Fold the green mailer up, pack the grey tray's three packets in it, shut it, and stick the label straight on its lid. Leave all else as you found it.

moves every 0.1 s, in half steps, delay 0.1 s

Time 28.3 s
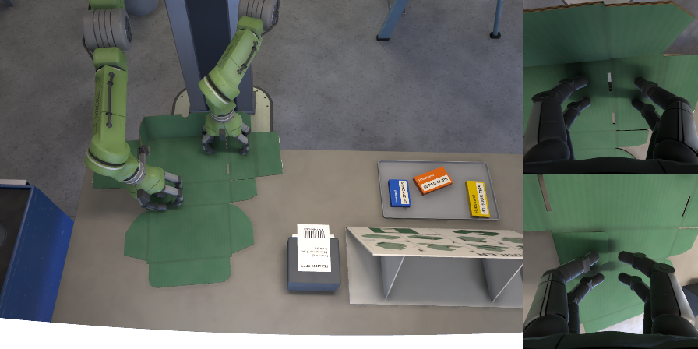C564 R435766362534594502593466514024t519478645i518517644m482518644r482483644e406696436 L470770404499600499600501498066t519541646i518459646m482460647r482542646e492718477

Rt500496502i500508502m500508502r500492502 Lm500495500
R502508500t500493503i500511503r500489503
Rt500491504m500510503
Rt500490504 Lr500494501
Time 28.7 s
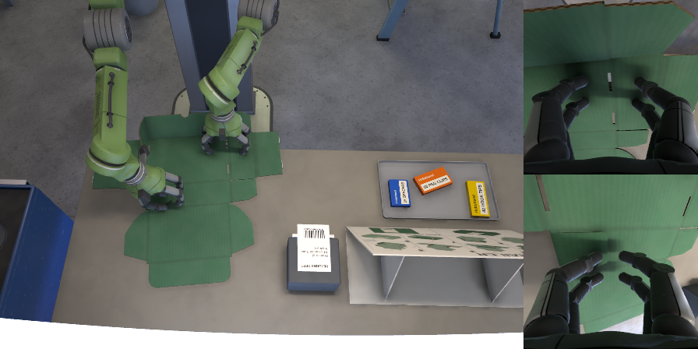C564 R436767362534594502593466514025t519481645i518522646m482522646r482478646e406695436 L470770404500600499600500498066t519541646i518459646m482457647r482542646e492718477

R498506500500500500500t500490504 Li500496502
R490494498498500506500t499489503 Lm500499500
R480478499498500512500t499489503
R474470495497500516500t499493501 Lm500501500
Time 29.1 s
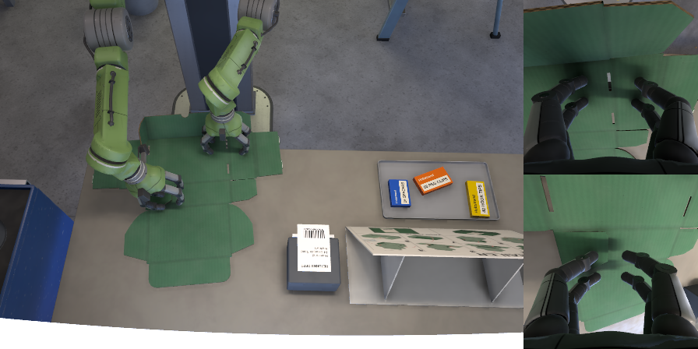C564 R434765363531595501594469514036t518473648i518524646m482524646r482476647e406696437 L470770404500600499600500498067t519541646i518459646m482457647r482541646e492718477

R472470491497500520500t500495500i500502500m500503500r500498500 L502522506r500494501
R472480491497500524500t500498499 L498492506502494498500
R470484491497500524500t501503498i500503500m500503500r500497500 L492456506502488498500m500502500
R466490507499504520500t500503499i500504500m500504500r500496500 L488422504498486498500i500500501r500499500
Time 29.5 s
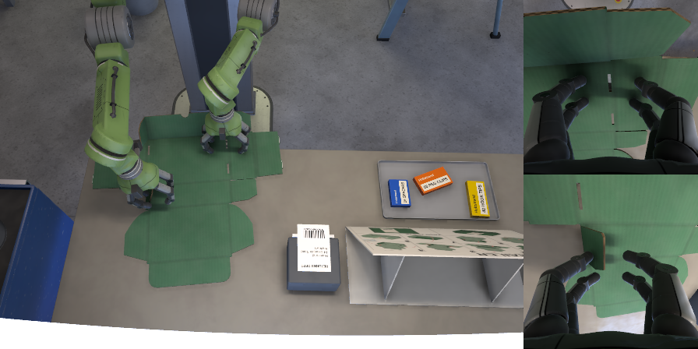C564 R428760360516599499598485515043t518467648i518526646m482526647r482474647e407694438 L470768405500600501600500501070t519541646i518456648m482457647r482537647e492717477

R463494527499510516500t500501499i500504500m500504500r500496500 L490410510498488498500i500503499r500503499
R465498545500510512500t500497500i500506500m500506500r500494500 L495416518500490498500i500504498m500501500r500504499
R474500557500506510500t500499500i500503500m500503500r500497500 L499430522500490500500
R484506571502504508500t500494500i500507500m500507500r500493500e494538558 L507460518500482500500r500502500e502468510
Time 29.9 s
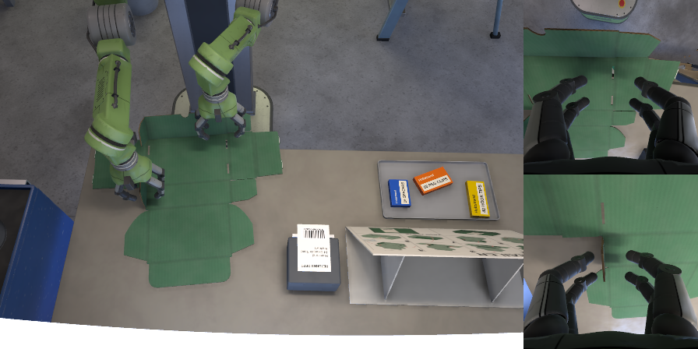C564 R420759366505600498600495509047t518468647i518531647m482531647r482469647e407697443 L468750407501600499599499510067t519541646i518459647m482458647r482539647e491711477

R493510584502502506500t500498500i500502500m500502500r500498500 L512488512498472498500
R497512590502500504500t500493500i500507500m500507500r500493500 L514500510496468496500r500501500
R497514590504500504500t500494500i500507500m500507500r500493500 L514502510496466496500
R497516582m500506500 L512500510496466498500
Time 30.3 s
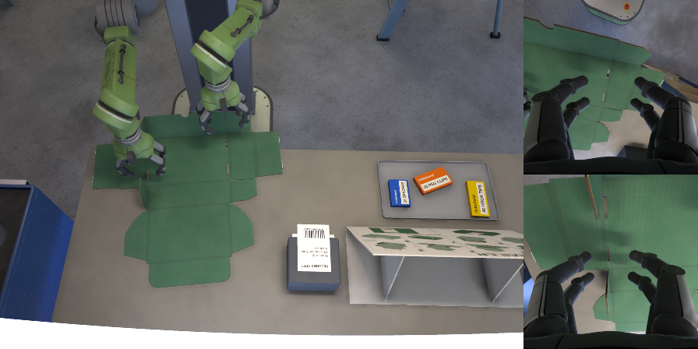C564 R418761384501600498600500508057t518463647i518536647m482536647r482464647e405705459 L471747409503600497595498530066t519541646i518459646m482459647r482540647e492708480

R496520572 L512498512496466498500
R494524566 L512500512496468496500
R494526560 L512500510496468496500
R498528546 L514500510496466498500
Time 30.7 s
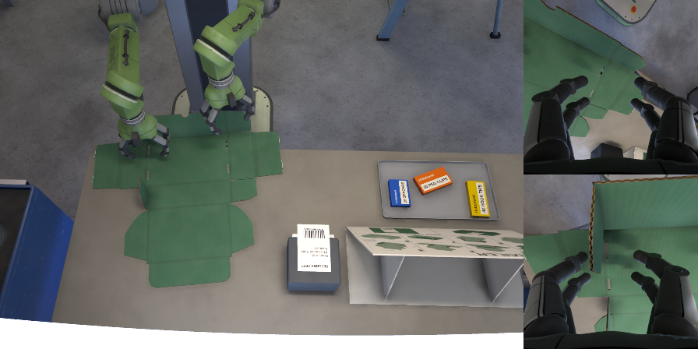C564 R417765400500600499600500508065t518460647i518541647m482540647r482459647e403710474 L474747411506600495584498553066t519541646i518459646m482459647r482541647e493710482

R499530528 L514500512496466498500
R500532514 L512500512496468498500
R500530504 L512500510496468498500
R500530504 L512502510498468498500
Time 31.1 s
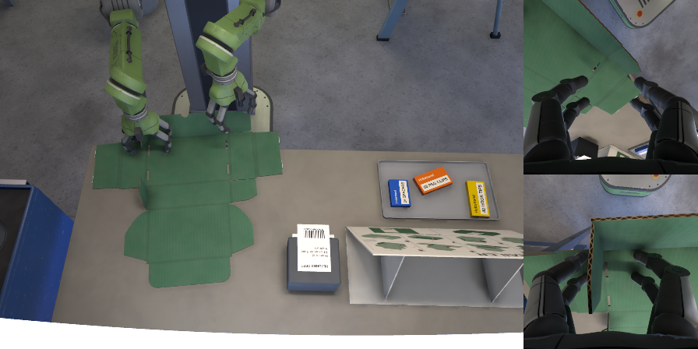C564 R417770405500600499600500508065t518460647i518540646m482540646r482458646e402713481 L477747413508599494568499573066t519541646i518459646m482459647r482541647e494712485

R498530504502500502500 L512502508498468496500
L512502504498466496500
Ri500501502m500502501r500501501 L510502504496468498500
Rr500502501 L506502502498482498500
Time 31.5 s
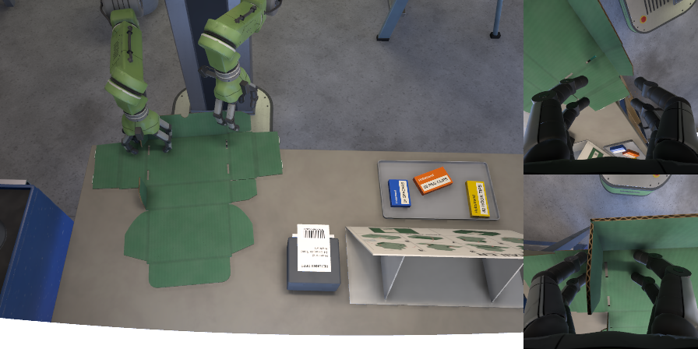C564 R417770405500600499600501508065t518459647i518540645m482540646r482458646e402713480 L480747415512599494547500588066t519541646i518459646m482459647r482541647e494713486

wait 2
L500500496500500500500
Rt500499500i500501503
Rm500502502
hold
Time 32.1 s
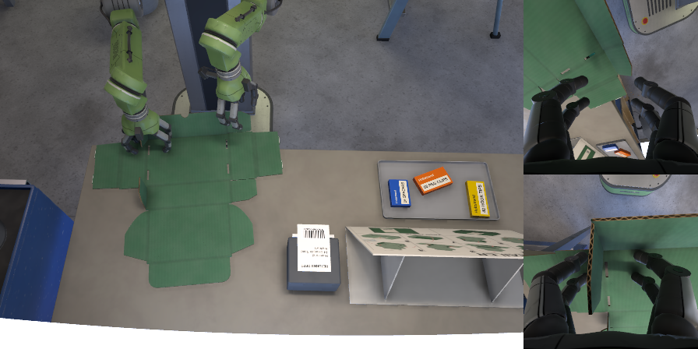C564 R417770405500600499600500508065t518460647i518541646m482540646r482459646e402713480 L481747416513599493543501590066t519541646i518459646m482459647r482541647e495713487

Rr500502501
Rm500503501 L498502494
L500504490
Ri500502502
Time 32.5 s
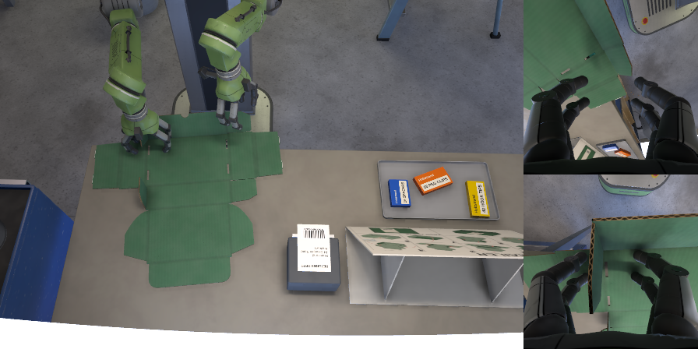C564 R417770405501600499600499508066t518459647i518540647m482540647r482459646e402713480 L480747416513599493543500590066t519541646i518459646m482459647r482541647e495713487

hold
Rm500504500r500503501
hold
Rt500501500 L498502498
R500530504 L499514518500498498500
Ri500502502 L497530536500498496500e513508542
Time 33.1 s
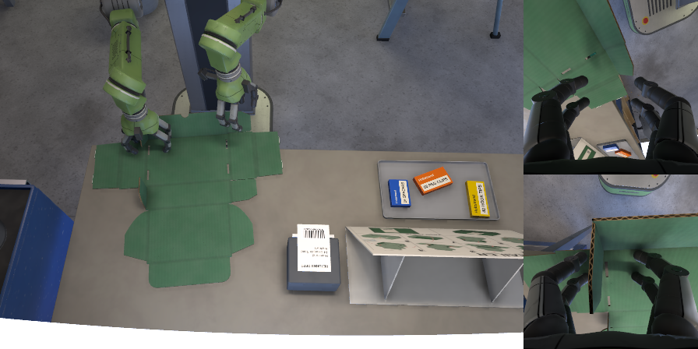C564 R417770405501600499600499508066t518459647i518541647m482541647r482459646e402713480 L480747415513599493543500590066t519541646i518459646m482459647r482541647e495714487

Rt500499500 L499548528498498492500e513510542
Rt500499500 L500562506496498492500
L502564488498500494500
L501554476
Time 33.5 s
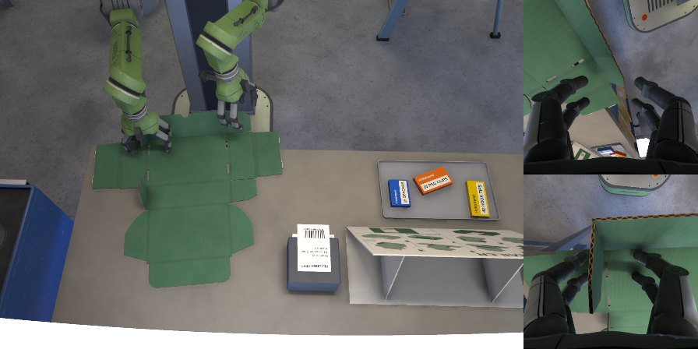C564 R417770405500600499600500508066t518459647i518541647m482541647r482459646e402713480 L480757421518598492542500591066t519541646i518459646m482459647r482541647e497717494

L503550474
L503544472
Ri500503501 L509516462500500502500
L512486452500500506500
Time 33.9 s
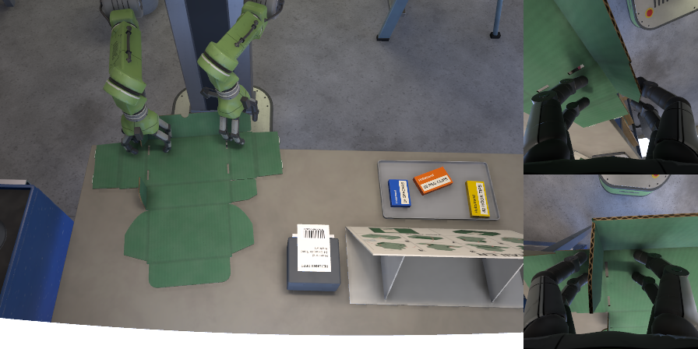C564 R417770405500600499600500508066t518459647i518541647m482541647r482459646e402713480 L481767416519598492542500591066t519541646i518459646m482459647r482541647e496721491

L506472446502502508500
Rr500503502 L498474444504506508500
Ri500503502 L486476444504508508500
L476478449504510508500t499499501
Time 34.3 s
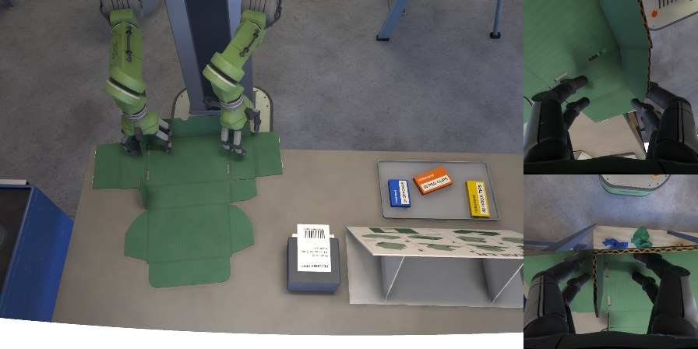C564 R417770405500600499600500508066t518459647i518541646m482541647r482459646e402713480 L482763406514599493543500590067t519542646i518459646m482459647r482541647e494719481

Rm500502500 L463482457504512508500t499498501
Rr500503501 L453484468504512508500
L445490478504510508500
L442494486504510508500
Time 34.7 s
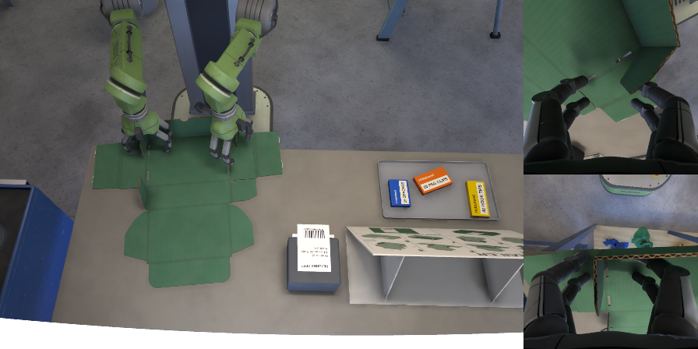C564 R417770405500600499600500508066t518459647i518541646m482542646r482459647e402713480 L475759397508600496551500586066t518541647i518459646m482459647r482541647e490715471

Rm500501501 L440502496506510510500
L442510506506508510500t501498499
L446518516504508506500
L453526524502508502500
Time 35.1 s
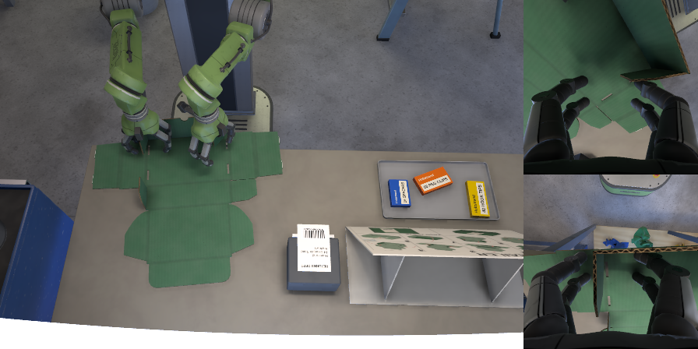C564 R417770405500600499600500508067t518459647i518541646m482542647r482459647e402713480 L462759396501600499557500582066t518541647i518459646m482459647r482541647e487714467

L461532531500510502500
Ri500502502 L471534537500512502500
Rm500500501r500502500 L485524525
Rm500499500 L496508508500504500500t500502500
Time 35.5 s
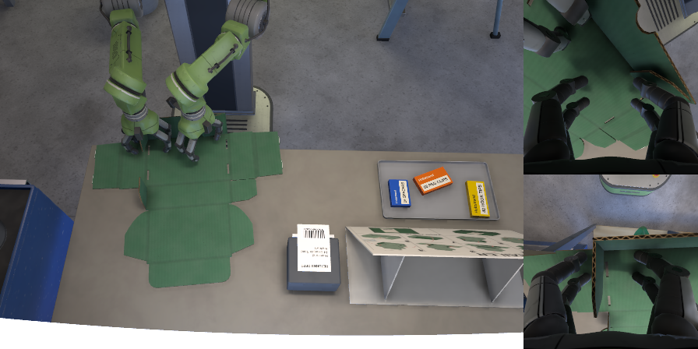C564 R417770405500600499600500508067t518459647i518541646m482542647r482459647e402713480 L453765403500600500563500578064t518539646i518459646m482459647r482541647e485717471

L506480488500508500500
Ri500503502 L515448471500516500500t500503501
Rr500503501 L515420473500520500500
L510412486500522500500
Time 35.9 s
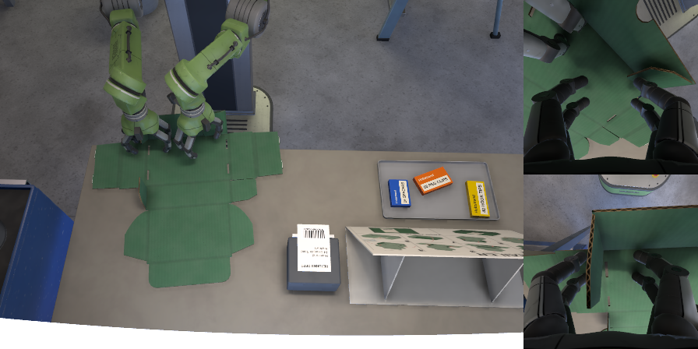C564 R417770405501600499600500508066t518459647i518541647m482541647r482459646e402713480 L454760402500600500569500573065t518540646i518459646m482459647r482541647e485715470

L504442496502516500500
L500478496502506500500t500499500
hold
L500502496
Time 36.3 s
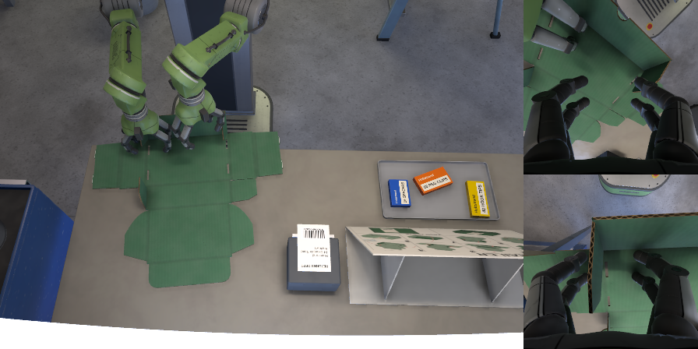C564 R417770405501600499600500508066t518459647i518541647m482541647r482459646e402713480 L455747401500600500576500564066t518541647i518459646m482459647r482541647e485709467

hold
hold
Ri500504502 L502504498
Rr500504502
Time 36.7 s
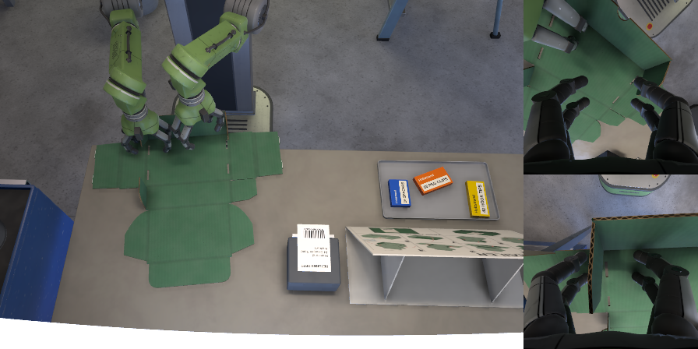C564 R417770405500600499600500508066t518459647i518541647m482541647r482459646e402713480 L455747401500600500576500565066t518541647i518459646m482459647r482541647e485709467

hold
Rm500499500
hold
hold
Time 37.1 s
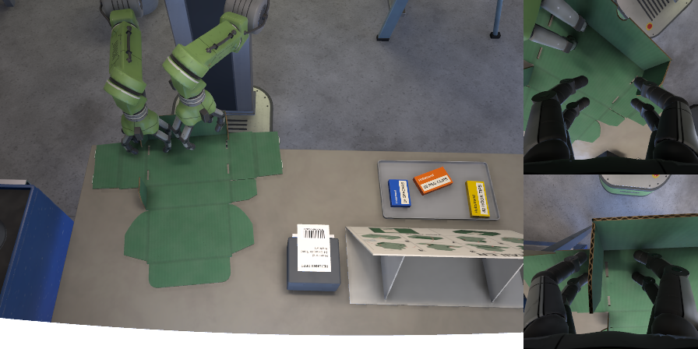C564 R417770405500600499600500508066t518459647i518541647m482541647r482459647e402713480 L455748401500600500576500565066t518541647i518459646m482459647r482541647e485709467

L499502532498514498500
Re500510504 L498502566494528496500e520500569
Rr500503501 L497500580494534496500
L497500582494534496500
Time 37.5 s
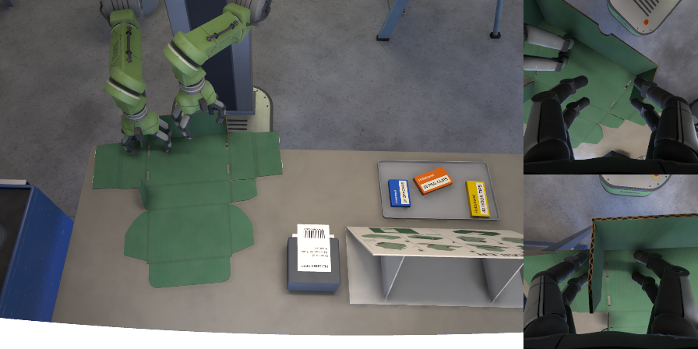C564 R417770405500600499600500508066t518459647i518541647m482541647r482459647e402713480 L455747410502600496584501554066t518541647i518459646m482459647r482541647e487710475

L497508586492532494500
L497516586492530494500
L498532576494526496500
L498544558494520496500
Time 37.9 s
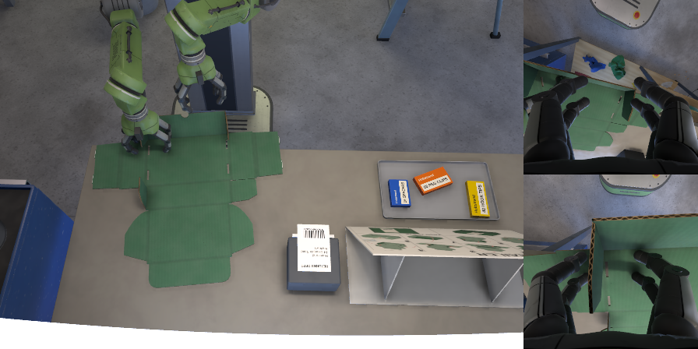C564 R417770405500600499600500508066t518459647i518541646m482541647r482459647e402713480 L454749429503599489595500532066t518541647i518459646m482459647r482541647e495712492

L501556522498514498500
Rr500503500 L502560486504508500500
L505538456508504502500
L506510446510502504500
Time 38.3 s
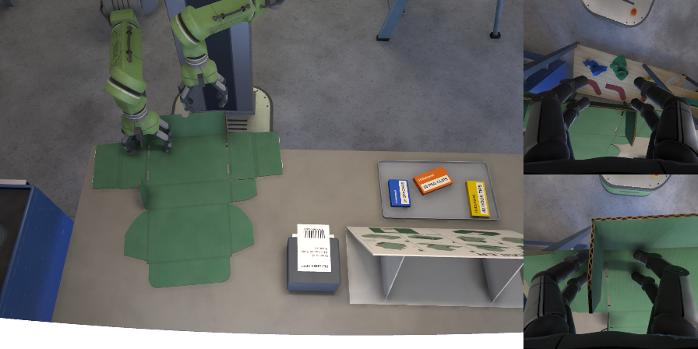C564 R417770405500600499600500508066t518459647i518541647m482541647r482459647e402713480 L455761433504599488597499523066t518541647i518459646m482459647r482541647e500717498

L509486462508504504500
L511468484506506502500
L522442493502508500500
R500528504 L530426489500508500500
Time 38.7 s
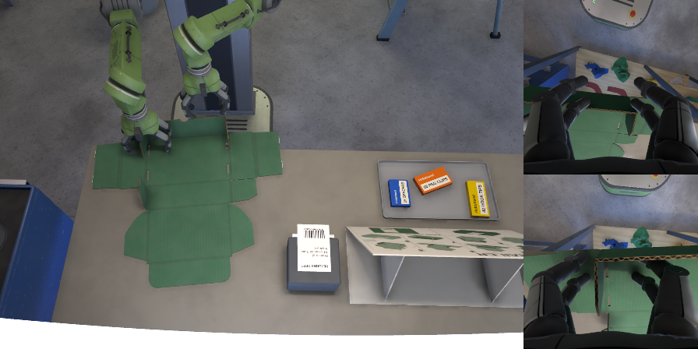C564 R417770405501600499600500508066t518459647i518541646m482541646r482459646e402713480 L457756427501600493598500519066t518541647i518459646m482459647r482541647e496716493

R500520504 L530446453500500504500
R500512504i500504502r500504501 L527478413500492508500
R500512506494500502500 L527492395500488510500
R500512508486500502500 L527492395498488510500
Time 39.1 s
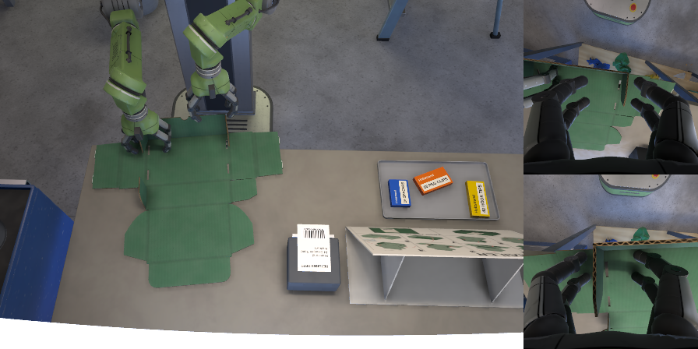C564 R417770405500600499600500508066t518459647i518541647m482540647r482460647e402713480 L463746414497600493598505521066t518541647i518459646m482459647r482541647e493711487

R500512508482500503500i500504501 L529492401496490512500
R500512508482500503500r500502501 L531496407496494512500
R502512508482500503500 L541504417496504514500
R502512508482500503500i500503500 L550512426497514516500t500503500i500497500m500498500r500503500
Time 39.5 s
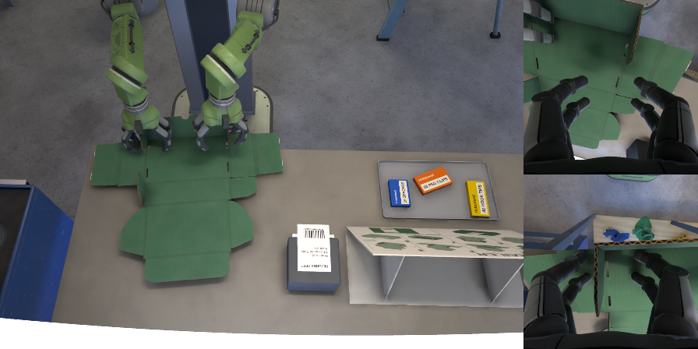C564 R417769405500599486600501508067t518459647i518541647m482540647r482461647e401715488 L469745392488599492596514525066t518541647i518459646m482459647r482541647e492710470

Rr500501500 L556520436499522516500t500504500i500496500m500497500r500504500
R500512504496500502500 L560522442499528516500t500503500i500497500m500498500r500503500
R500512502 L562524442497532518500t500504500i500496500m500496500r500504500
L558524446497530518500
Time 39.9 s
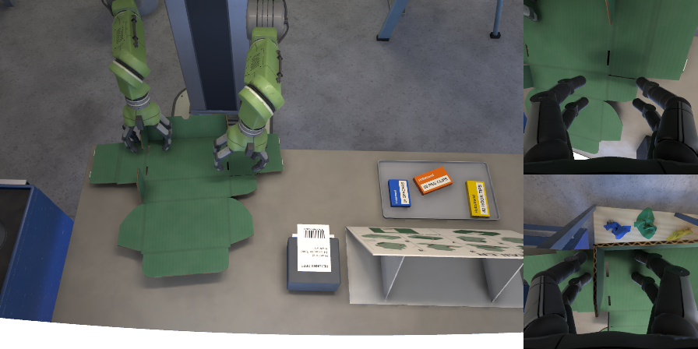C564 R417770406499598479600502508067t518459647i518542647m482540647r482461647e400716494 L481749378474596496596526508072t518544647i518456646m482457647r482544647e497707458

Rr500500499 L535514469498518510500t500502500
L512504492498506502500
Ri500503501m500501500
L496500502
